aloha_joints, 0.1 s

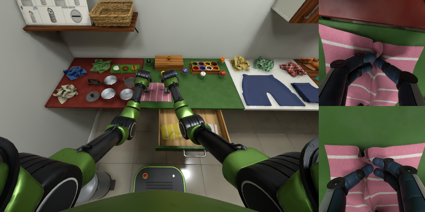R joints -16 36 61 -12 -59 -162, 725 -58 816, 0 0 -100, -100 0 0, 0, tips 0 -6 141, 12 10 144, -12 10 145. L joints -12 35 64 -10 -59 -165, 730 100 817, 1 0 -100, 100 2 1, 0, tips 0 13 146, 12 -2 141, -12 -5 143. Torso joints 573. Base. Head 0 57. Camera 103 0 1565, 54 0 -84, 0 -100 0
[-0.210, 0.605, 1.113, -0.172, -1.031, -2.881, 0.00, 0.000, 0.013, 0.146, 0.012, -0.002, 0.141, -0.012, -0.005, 0.143, -0.275, 0.628, 1.072, -0.201, -1.032, -2.825, 0.00, 0.000, -0.006, 0.141, 0.012, 0.010, 0.144, -0.012, 0.010, 0.145, 0.573, 0.000, 0.000, 0.000, 0.001, 1.002]

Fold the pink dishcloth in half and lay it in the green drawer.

[-0.211, 0.605, 1.108, -0.173, -1.031, -2.881, 0.00, 0.000, 0.005, 0.144, 0.012, 0.001, 0.140, -0.012, 0.000, 0.140, -0.276, 0.628, 1.062, -0.204, -1.026, -2.822, 0.00, 0.000, 0.009, 0.134, 0.012, -0.003, 0.139, -0.012, -0.007, 0.138, 0.573, 0.000, 0.000, 0.000, 0.002, 1.003]
